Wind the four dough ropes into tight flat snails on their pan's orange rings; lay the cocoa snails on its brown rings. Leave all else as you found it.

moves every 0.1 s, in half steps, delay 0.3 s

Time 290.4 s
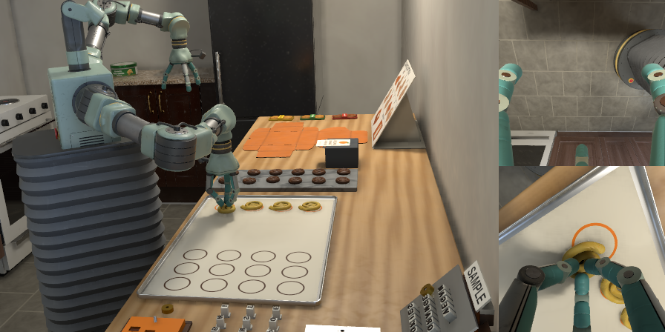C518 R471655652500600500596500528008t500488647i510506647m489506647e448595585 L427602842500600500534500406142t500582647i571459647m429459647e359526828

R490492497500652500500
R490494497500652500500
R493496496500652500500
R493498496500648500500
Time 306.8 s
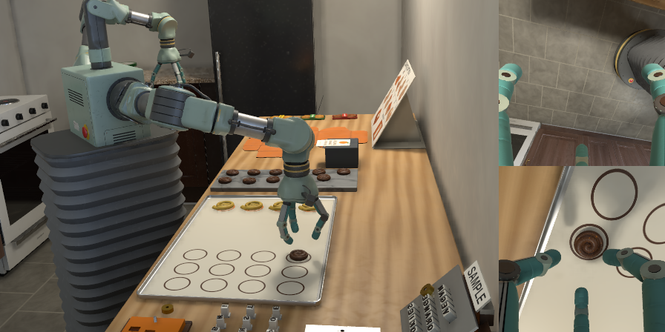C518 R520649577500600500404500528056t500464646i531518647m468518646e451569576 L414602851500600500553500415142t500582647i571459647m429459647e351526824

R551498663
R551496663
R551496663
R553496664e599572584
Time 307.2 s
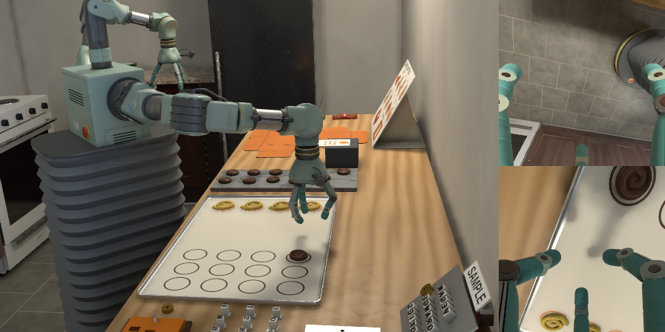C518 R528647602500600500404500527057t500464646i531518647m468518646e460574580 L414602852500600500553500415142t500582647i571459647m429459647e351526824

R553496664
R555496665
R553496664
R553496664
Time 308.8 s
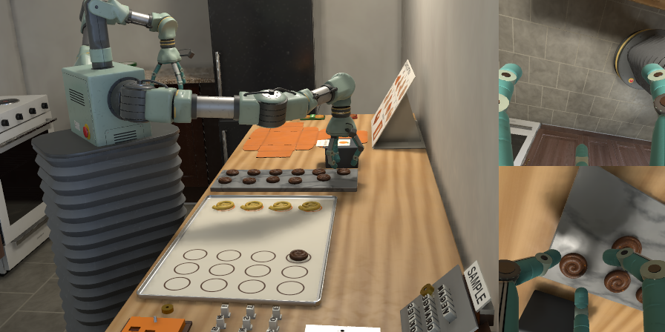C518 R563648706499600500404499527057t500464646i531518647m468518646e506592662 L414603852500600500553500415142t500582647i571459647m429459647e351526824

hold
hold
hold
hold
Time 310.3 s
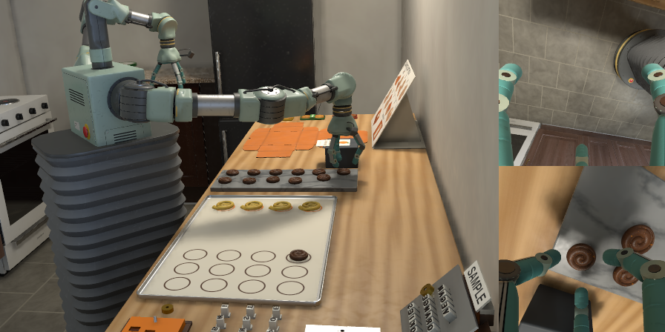C518 R565649709500600500404500527057t500464646i531518647m468518646e506591669 L414602852500600500553500415142t500582647i571459647m429459647e351526824

R497524496t500503499i495497499m505498499
R495514497t500504500i496498500m504498500
Rt500503501m503498501
Rt500503501i497498501m503498501
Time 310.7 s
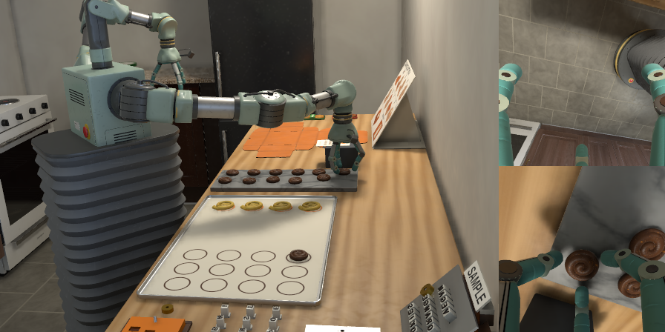C518 R565655709500600500404500527050t500467646i528516646m471517646e505594670 L414603852500600500553500415142t500582647i571459647m429459647e351526824

Rt500504500i496498500m503498500
Rt500505500i496498500m504497500
Rt500501499i498499499m502499499
Rt500503499i495497498m505497498
R496498498
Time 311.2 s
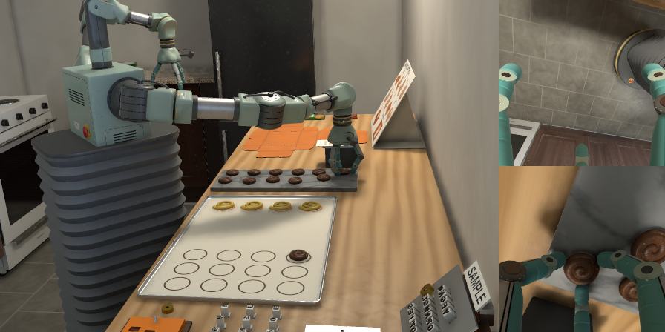C518 R565657709500600500404500527042t500471647i525515647m474515647e505595670 L413602852500600500553500415142t500582647i571459647m429459647e351526824

R496484498
R496470495i496497499m504498499
R493454483
R486450461
R473458421
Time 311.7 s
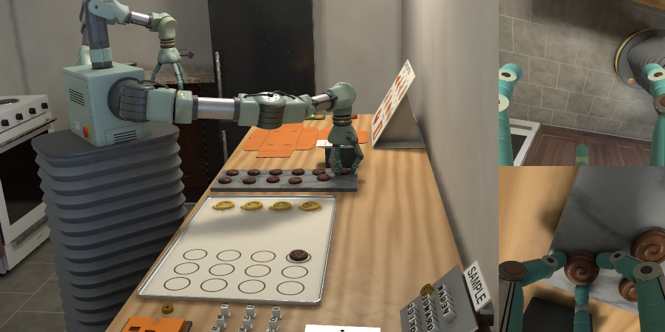C518 R565656709500600500404500527041t500471647i524514646m475514646e505595670 L414603852500600500553500415142t500582647i571459647m429459647e351526824

R462470386
R449484353
R444492337
R441496329
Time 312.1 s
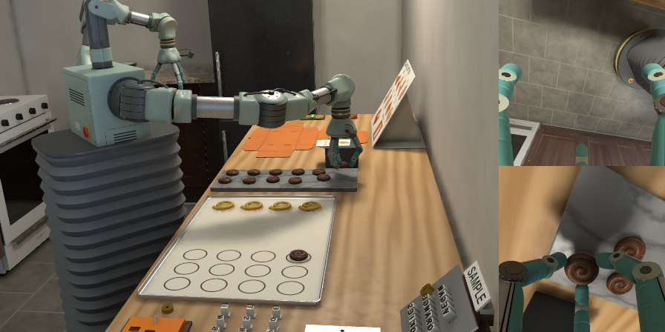C518 R563649702501600500404501527040t500471647i524514646m475514646e506592662 L414603852500600500553500415142t500582647i571459647m429459647e351526824

R441498326
R441498326
R441498326
R441498329
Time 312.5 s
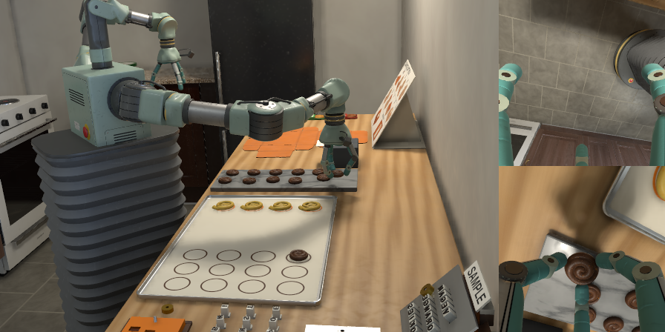C518 R554648676501600500404501528040t500471647i524513646m476514646e502593632 L414602852500600500553500415142t500582647i571459647m429459647e351526824

R441496329
R441496329
R442496327
R442496327
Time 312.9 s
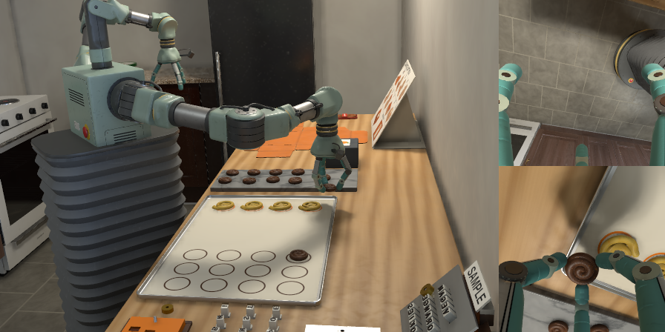C518 R545648647500600500404500527040t500471647i524513646m476514646e490591607 L414602852500600500553500415142t500582647i571459647m429459647e351526824

R441496329
R440496328
R440498328e415454446
R441502329e423464456
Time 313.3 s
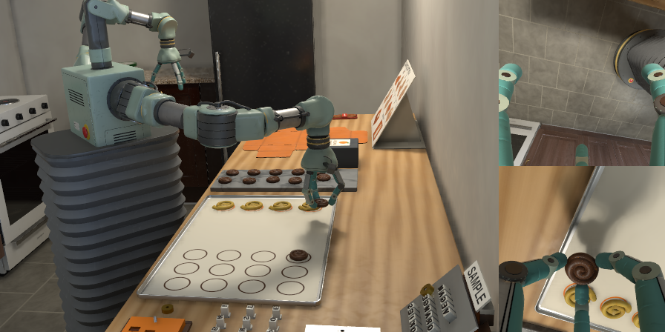C518 R535648619500600500404500527040t500472646i524513646m476514646e474584589 L414602852500600500553500415142t500582647i571459647m429459647e351526824

R441508329
R441514329
R443522330
R448526343
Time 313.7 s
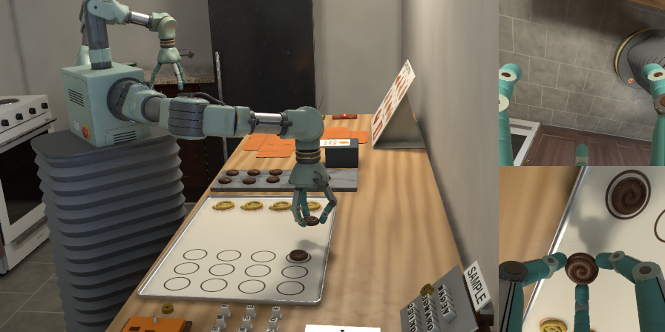C518 R526648591500600500404500527040t500472646i523513646m476514646e459576579 L414602852500600500553500415142t500582647i571459647m429459647e351526824

R453528364
R464522403
R475516438
R488506471i497499499m502497499
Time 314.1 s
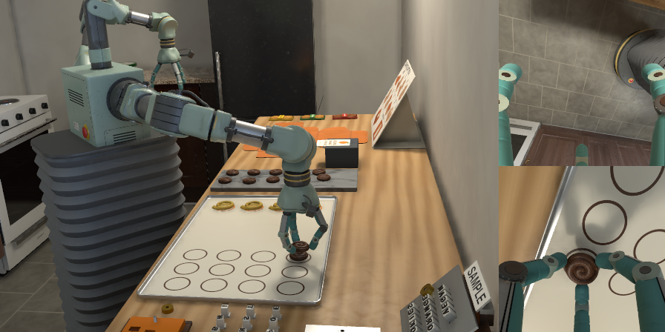C518 R517652563500600501404500527040t500472646i523513646m476514646e451573575 L414602851500600500553500415142t500582647i571459647m429459647e351526824

hold
R496498498
hold
hold
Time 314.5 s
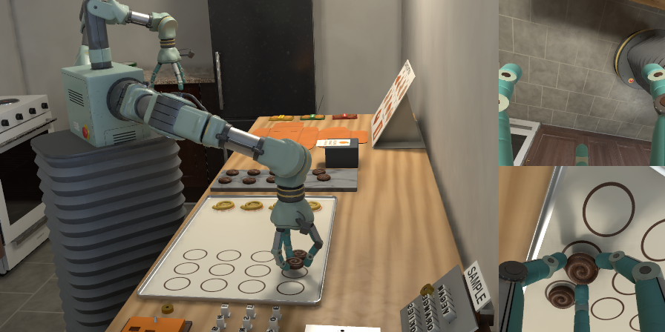C518 R513656552500600500404500527040t500472646i523514646m475514646e451574575 L414602851500600500553500415142t500582647i571459647m429459647e351526824

hold
Rt500503499i498498499m503499499
hold
R498496504
hold
R498496504
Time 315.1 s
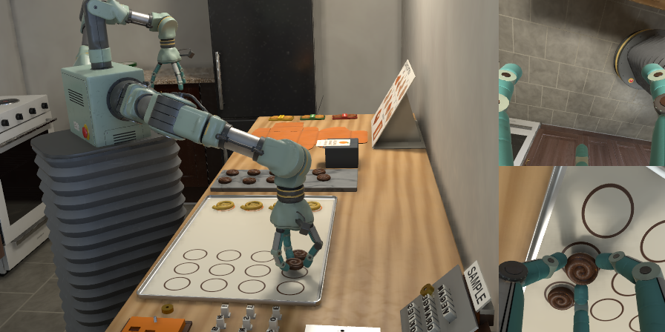C518 R513656552500600500404500527040t500472646i523514646m475513646e451574575 L414602851500600500553500415142t500582647i571459647m429459647e351526824

hold
hold
R497506501
R497516501
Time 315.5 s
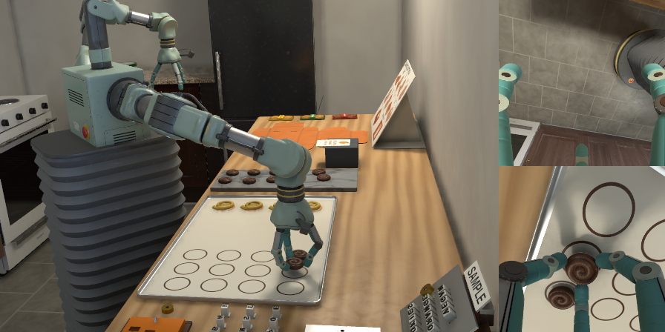C518 R514656553500600500404500527040t500472646i524513646m475514646e451574575 L414602852500600500553500415142t500582647i571459647m429459647e351526824

R499520502
R499516502
R499508502
Rt500502499
Rt500501500i499499500m501500500
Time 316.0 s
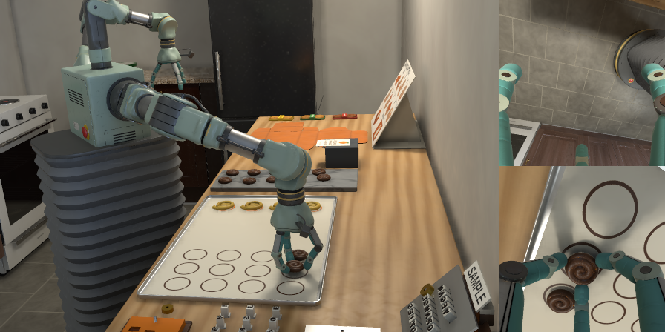C518 R513658553500600500404500527040t500472646i524513646m475514646e451574575 L414602852500600500553500415142t500582647i571459647m429459647e351526824

Rt500499500i501500500m499500500
Rt500498500i502501500m498501500
hold
hold
R497494501t500496500i504503500m497502500
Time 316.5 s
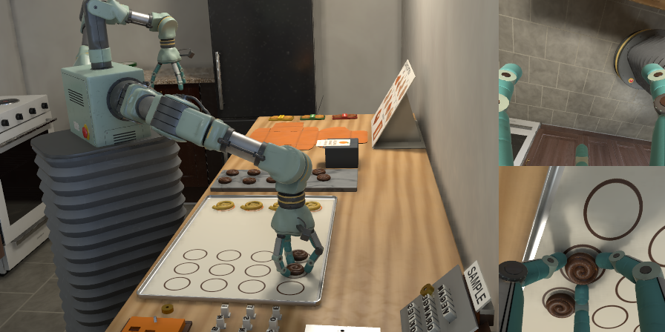C518 R514659553500600500404500527042t500470647i525514647m474515646e452575575 L414602852500600500553500415142t500582647i571459647m429459647e351526824

R497478501t500494500i506504500m495503500
R496460503e489496495
R501442516500496500500
R506434537500492500500
R514444574500486500500
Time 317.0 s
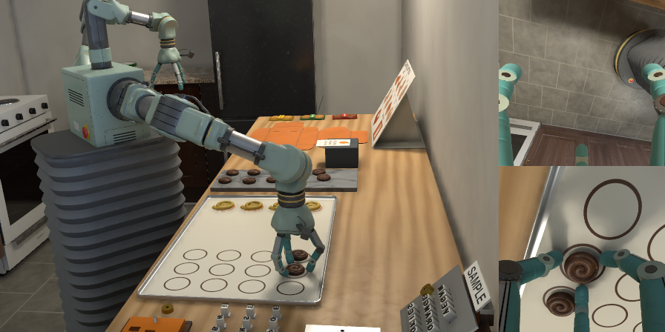C518 R514658553500600500404500527052t500465646i529517646m471517646e452575575 L414602851500600500553500415142t500582647i571459647m429459647e351526824

R522460610500482500500
R530478643500480500500
R534488661500478500500
R537494669500478500500
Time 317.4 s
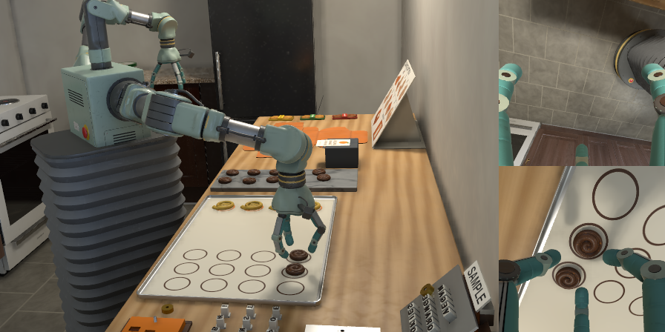C518 R515649560500600500403500523056t500464646i531518646m469518646e449572574 L414602851500600500553500415142t500582647i571459647m429459647e351526824

R536498671500478500500
R536498671502478501500
R535498673502478501500
R535496673502478501500
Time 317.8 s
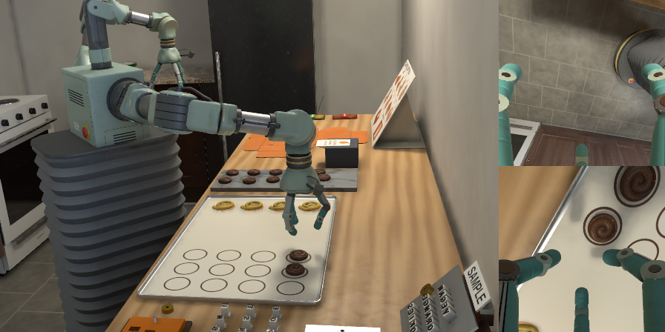C518 R521647586500600499401500511056t500464646i531518646m469518646e452571576 L414602852500600500553500415142t500582647i571459647m429459647e351526824

R535496673501478498500
R536496671501478498500
R538498672501478498500e599558584
R538498672500478500500e600552598
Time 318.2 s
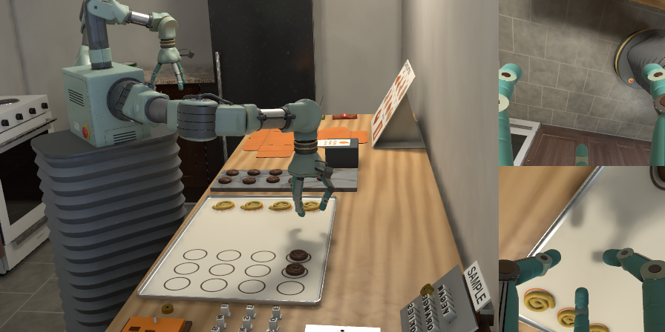C518 R528647614499600500400499498056t500464646i531518646m469518646e464578582 L414602852500600500553500415142t500582647i571459647m429459647e351526824

R538496672500478500500
R536496671500478500500
R536498671500478500500
R536500671501478498500
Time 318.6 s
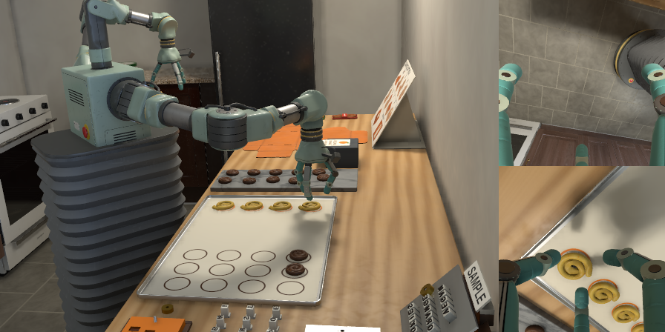C518 R534647643500600500401500485056t500464646i531518646m469518646e479588594 L414602852500600500553500415142t500582647i571459647m429459647e351526824

R536502671501478498500
R534502663501478498500
R532502649500478500500
R524502616500480500500
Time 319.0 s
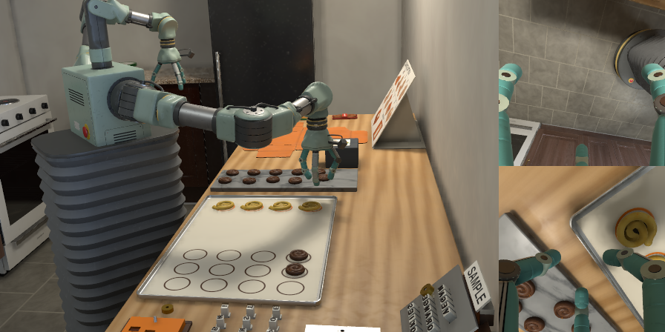C518 R541648671499600500404499473056t500464646i531518646m469518646e494593614 L414602852500600500553500415142t500582647i571459647m429459647e351526824

R515502580501486498500
R508500542501492498500
hold
hold
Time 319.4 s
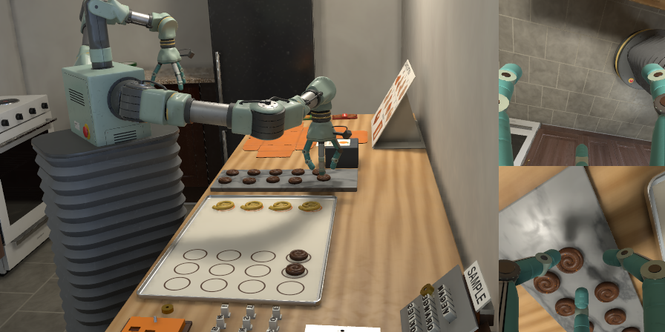C518 R546648695499600499408499462056t500464646i531518646m469518646e503594637 L414603852500600500553500415142t500582647i571459647m429459647e351526824

R498498499
hold
hold
hold
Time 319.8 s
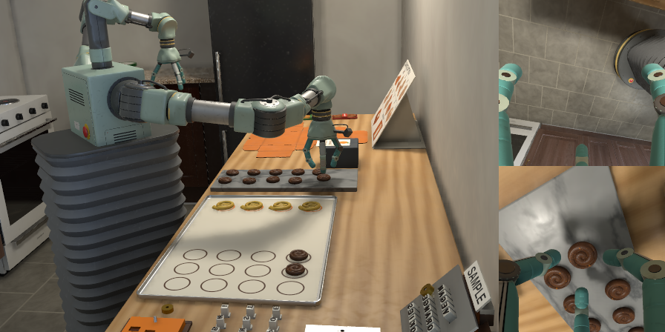C518 R547649698500600500409500459056t500464646i531518646m469518646e504594642 L414602852500600500553500415142t500582647i571459647m429459647e351525824

hold
R497498496
hold
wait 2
R499508497
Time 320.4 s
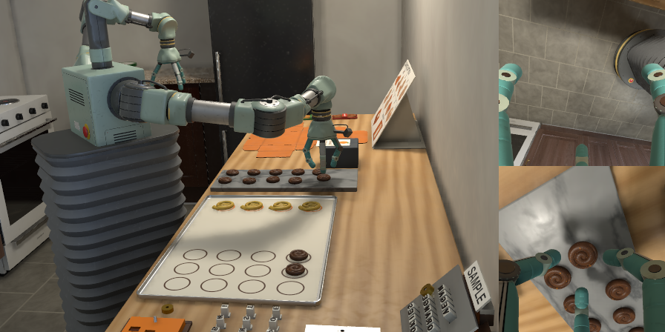C518 R547649698500600500409500459056t500464646i531518646m469518646e504594642 L414602852500600500553500415142t500582647i571459647m429459647e351526824

R500520496
R498532495
R498536495t500504500i497498500m503498500
R497532496t500502499i497498499
R499524497t500503499i495497499m504498499
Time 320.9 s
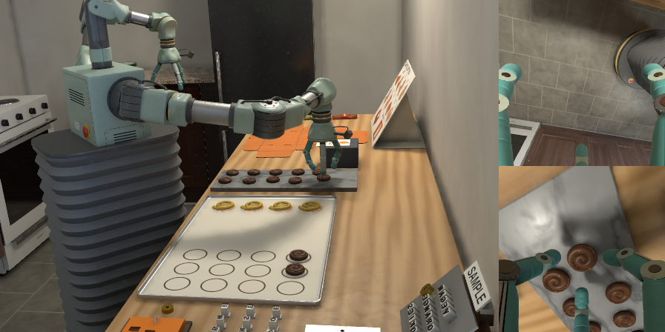C518 R547651698500600500409500459056t500464646i531518646m469518646e504595642 L414602852500600500553500415142t500582647i571459647m429459647e351526824

Rt500504500i496498500m504498500
Rt500503501
R498498499t500503501i497498501m503498501
Rt500504500i497498500m503498500
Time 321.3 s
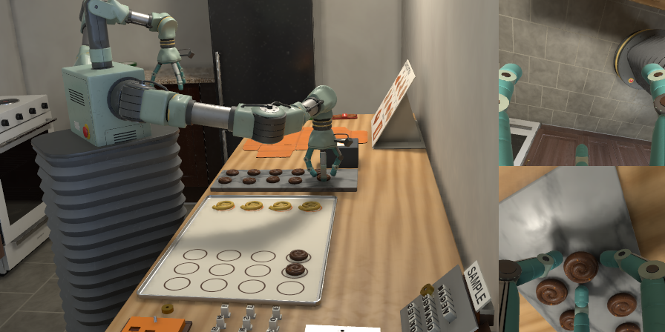C518 R547656698500600500409500459049t500467646i528516646m472516646e504598642 L414602852500600500553500415142t500582647i571459647m429459647e351526824

R498498499t500505500i496498500m504498500
Rt500501500i499500500m501500500
Rt500503499i496497498m505497498
R498496499
R498484499
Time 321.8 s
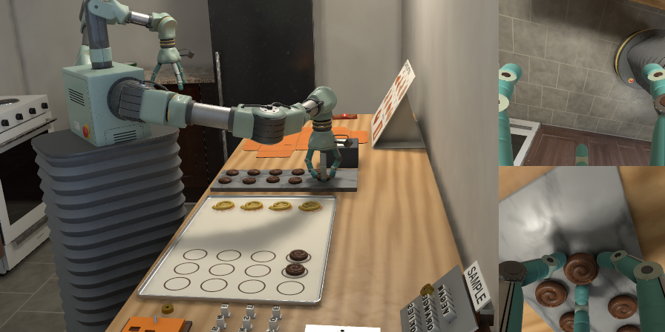C518 R547657698500600500409500459042t500471647i525515647m475515647e504599642 L414602852500600500553500415142t500582647i571459647m429459647e351526824

R497470496i496498499m504498499
R494456481
R489452461m503498499
R480458420
R472470383
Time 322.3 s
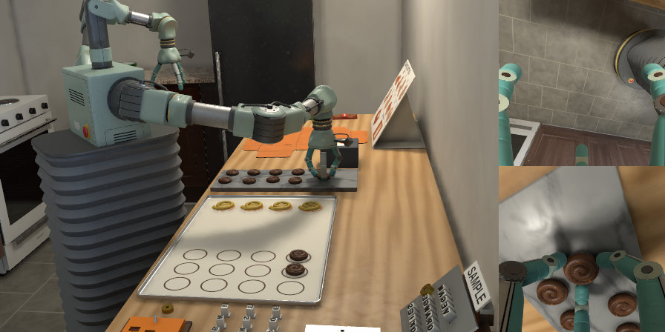C518 R547655698500600500409500459041t500471647i524514646m476514646e504598642 L414603852500600500553500415142t500582647i571459647m429459647e351526824

R465484348
R461492330
R458496322
R457496321
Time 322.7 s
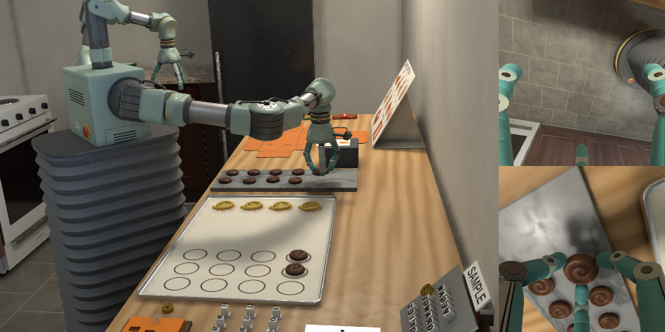C518 R545648688500600500409500459040t500471647i524514646m476514646e502594632 L414603852500600500553500415142t500582647i571459647m429459647e351526824

R457496321
R457496321
R457498321
R457498321
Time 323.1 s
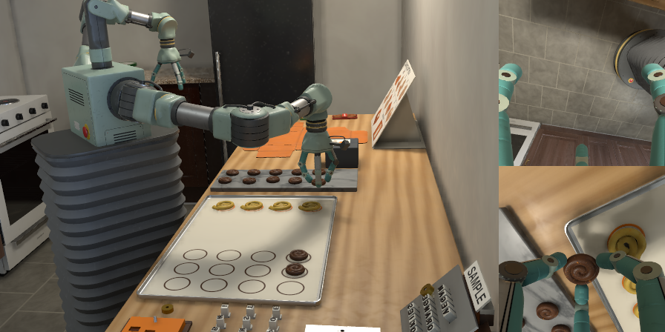C518 R539648659500600500409500459040t500471647i524514646m476514646e490591608 L414602852500600500553500415142t500582647i571459647m429459647e351526824

R457496321
R457496321
R457496321
R457496321
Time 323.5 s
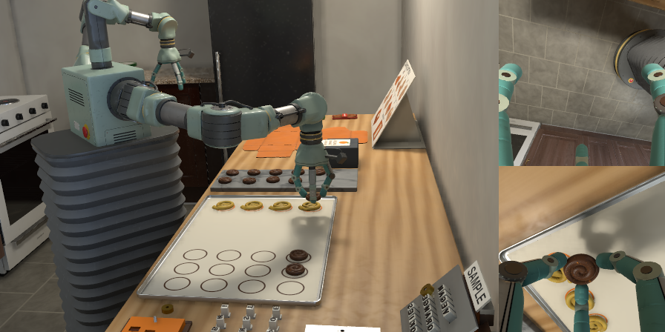C518 R532648630500600500409500459040t500471647i524514646m476514646e474584589 L414602852500600500553500415142t500582647i571459647m429459647e351526824

R457496321
R457496321e444476474
R457500321
R457508321
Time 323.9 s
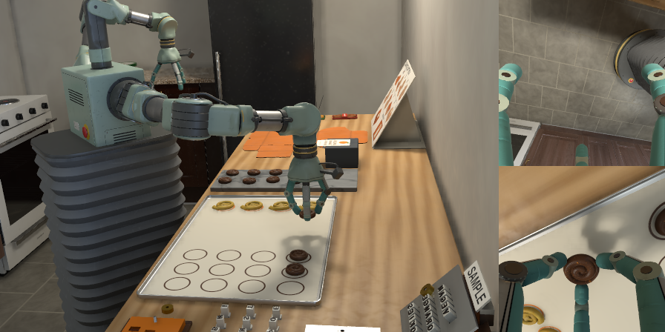C518 R525648600500600500409500459040t500471647i524514646m476514646e459576579 L414602852500600500553500415142t500582647i571459647m429459647e351526824

R457516321
R458522323
R462526337
R466528359
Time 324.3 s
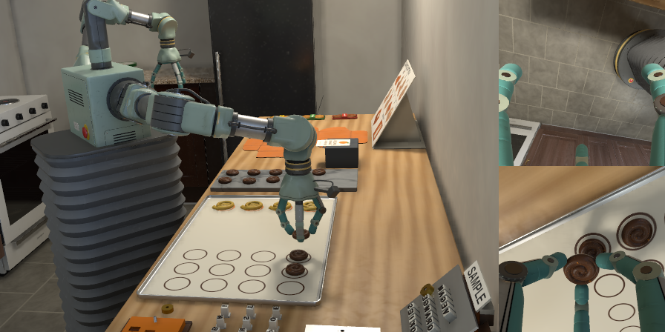C518 R519648571500600500409500460040t500471646i524514646m476514646e450572575 L414602852500600500553500415142t500582647i571459647m429459647e351526824

R474522397
R482514435
R490506468
hold
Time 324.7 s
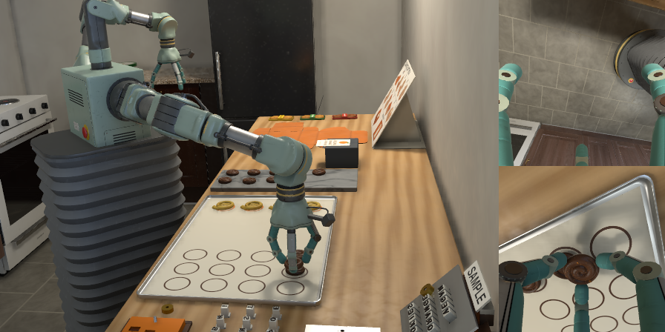C518 R512653543500600501409500460040t500471646i524514646m476514646e453575576 L414602851500600500553500415142t500582647i571459647m429459647e351526824

hold
hold
hold
hold
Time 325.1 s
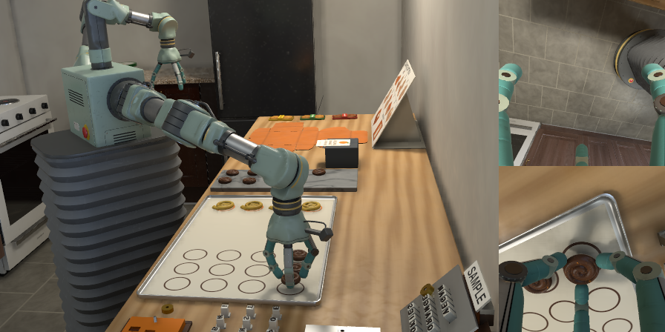C518 R510655535500600500409500459040t500471646i524514646m476514646e457579578 L414602852500600500553500415142t500582647i571459647m429459647e351526824

hold
hold
R498496504
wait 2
Rt500503499i498497499
hold
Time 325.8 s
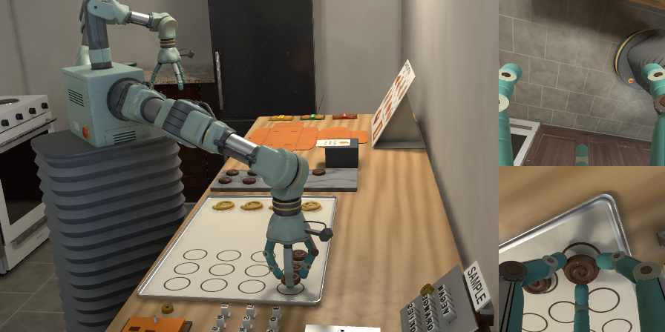C518 R510656535500600500409500459040t500471646i524514646m476514646e458579578 L414602851500600500553500415142t500582647i571459647m429459647e351526824

hold
R496506500
R494516499
R494520499
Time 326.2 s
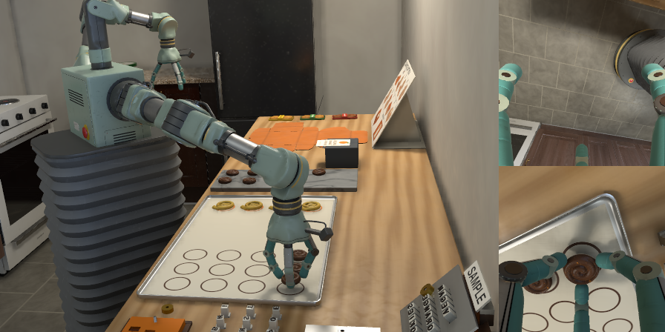C518 R510656535500600500409500459040t500471646i524513646m476514646e457579578 L414602852500600500553500415142t500582647i571459647m429459647e351526824

R496516500
R497508501
Rt500502499i498499499m502499499
Rt500501500i499500500m501500500
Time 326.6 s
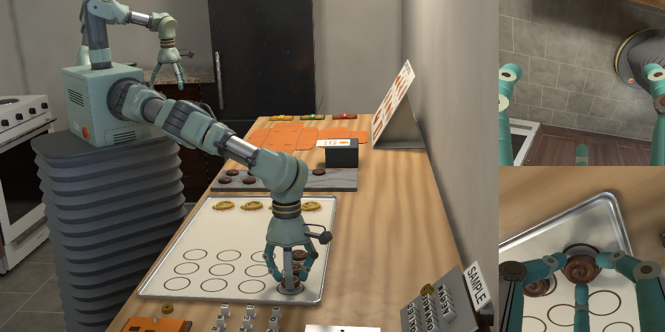C518 R510658535500600500409500459040t500471646i524513646m476514646e458579578 L414602852500600500553500415142t500582647i571459647m429459647e351526824

Rt500499500i501500500m499500500
Rt500498500i502501500m498501500
hold
hold
R497494501t500496500i504502500m496502500
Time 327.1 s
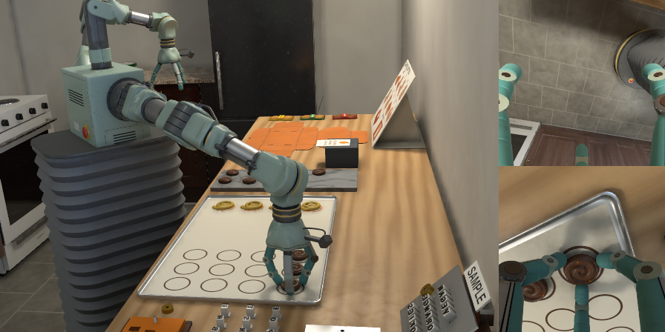C518 R510659535500600500409500459041t500471647i525514646m476514646e458580578 L414602852500600500553500415142t500582647i571459647m429459647e351526824

R496478503t500494500i505503500m495503500
R497460505
R500442518500502500500i503502500m497502500
R505434539500506500500e468468484
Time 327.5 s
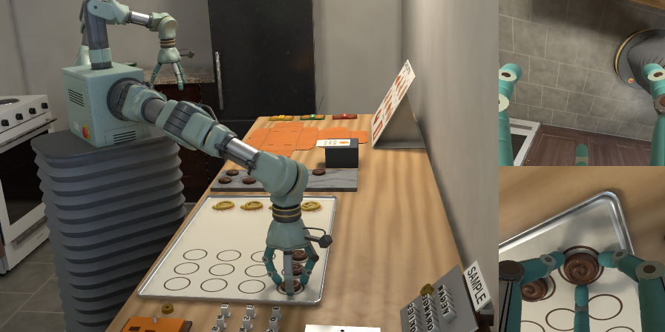C518 R510659535500600500409500459048t500467646i528515646m473515646e458580578 L414602851500600500553500415142t500582647i571459647m429459647e351526824

R511444575500512500500e455464482
R521458612501516498500e455468484
R527476644500518500500
R531488664500518500500
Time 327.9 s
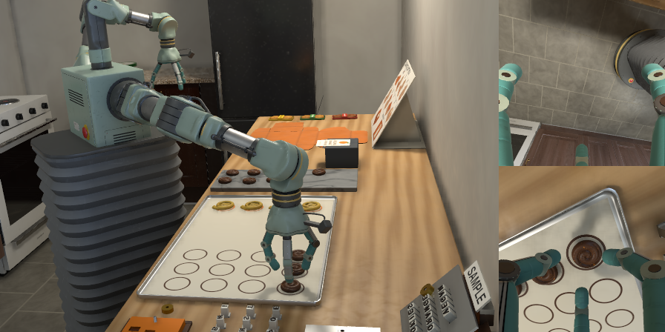C518 R511651538499600500408499461056t500464646i532518646m469518646e455576577 L414602851500600500553500415142t500582647i571459647m429459647e351526824

R532494676500518500500
R531498677501518498500
R531498677503520499500
R531498677502520501500
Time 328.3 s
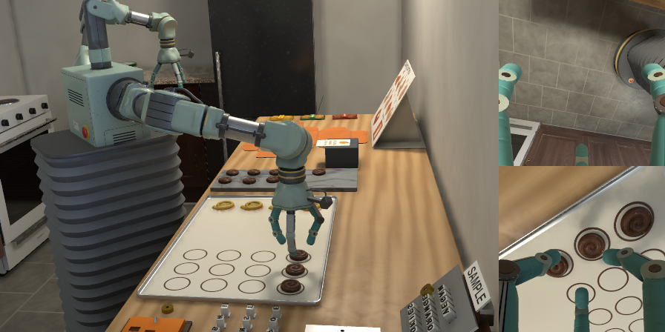C518 R515647561500600499405499470056t500464646i532518646m469518646e449571574 L414602852500600500553500415142t500582647i571459647m429459647e351526824

R531498677502520501500
R531496677500520500500
R532496676501520498500
R532496676501518498500
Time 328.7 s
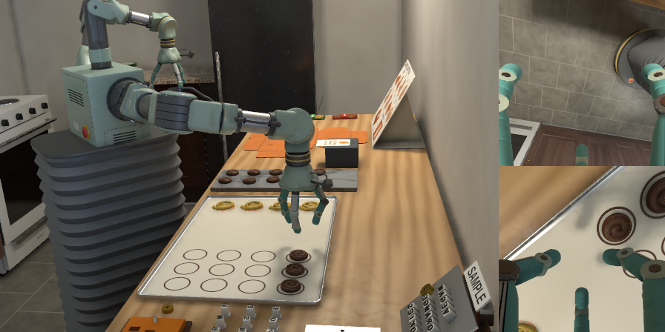C518 R521647590500600500402500481056t500463646i532518646m469518646e453572576 L414602852500600500553500415142t500582647i571459647m429459647e351526824

R532498676500518500500
R533498676502518501500
R533498676502520501500e605558594
R533496676501520498500e603548606
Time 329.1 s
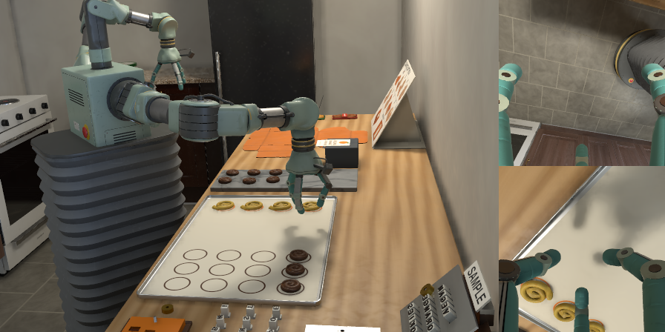C518 R527647619500600499400500491056t500463646i532518646m469518646e465578582 L414602852500600500553500415142t500582647i571459647m429459647e351526824

R532496676500520500500
R532496676500518500500
R532498676500518500500
R532498676501518498500
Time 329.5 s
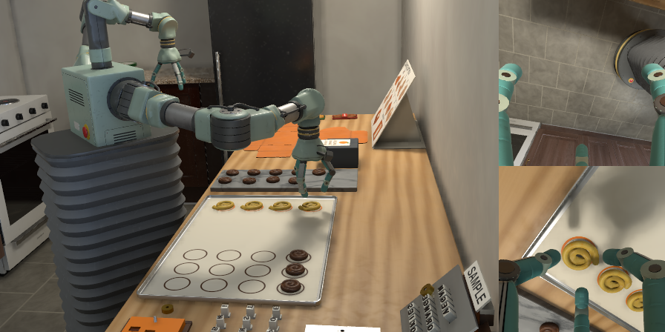C518 R533647648500600500400500502056t500463646i532518646m469518646e481588596 L414602852500600500553500415142t500582647i571459647m429459647e351526824

R532500676501518498500
R531502673501518498500
R530504666500518500500
R528502651500518500500
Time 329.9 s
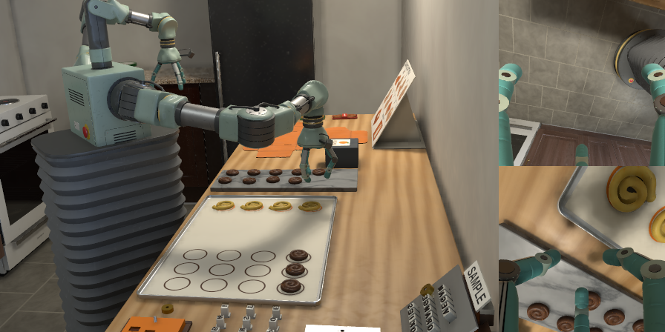C518 R539647678500600500401500513056t500463646i532518646m469518646e496594618 L414602852500600500553500415142t500582647i571459647m429459647e351526824

R521502618501516498500
R514500583501512498500
R505500543501508498500
hold
